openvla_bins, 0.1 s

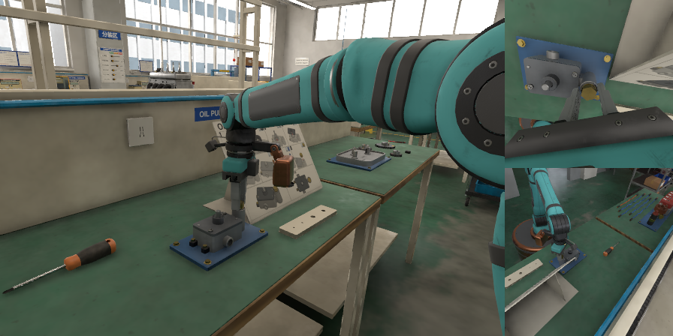R -35 85 771, -4 96 28, 29 -26 92, 32. Camera 390, 4 -96 -28

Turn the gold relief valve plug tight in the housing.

128 128 127 129 98 119 75
